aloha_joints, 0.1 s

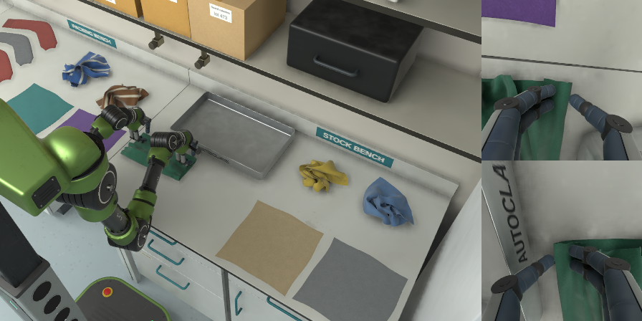R joints -18 7 98 -18 -54 -158, 605 -87 22, 23 0 -97, -97 0 -23, 20, tips 0 -19 146, 12 18 146, -12 18 147. L joints -11 5 101 -13 -54 -164, 602 143 21, 23 0 -97, 97 3 23, 20, tips 0 19 146, 12 -17 146, -12 -18 147. Torso joints 696. Base. Camera -282 -909 1437, 53 35 -77, 54 -84 -1
[-0.198, 0.082, 1.762, -0.225, -0.937, -2.861, 0.16, 0.000, 0.019, 0.146, 0.012, -0.017, 0.146, -0.012, -0.018, 0.147, -0.318, 0.122, 1.715, -0.310, -0.950, -2.765, 0.16, 0.000, -0.019, 0.146, 0.012, 0.018, 0.146, -0.012, 0.018, 0.147, 0.696, 0.000, 0.000, 0.000]

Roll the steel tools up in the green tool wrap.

[-0.190, 0.121, 1.733, -0.194, -1.017, -2.885, 0.16, 0.000, 0.019, 0.146, 0.012, -0.018, 0.147, -0.012, -0.018, 0.147, -0.307, 0.158, 1.691, -0.264, -1.029, -2.799, 0.16, 0.000, -0.019, 0.146, 0.012, 0.018, 0.146, -0.012, 0.018, 0.147, 0.696, 0.000, 0.000, 0.000]
